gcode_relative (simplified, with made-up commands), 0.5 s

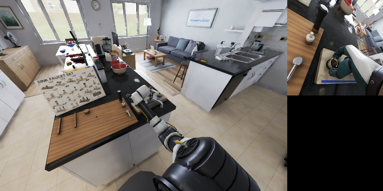R 530 -433 56, -1 -1 -100, 90 -44 -1, 47, tips 15 16 124, 24 78 126, 6 77 125, -10 40 66, -22 39 59. Base. Head -42 38. Camera 58 -62 624, 58 -52 -63, -67 -74 0

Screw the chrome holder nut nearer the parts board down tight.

G91 G1 X-0.3 Y1.5 Z0.2 A0.0 B0.2 C52.2 S46.4
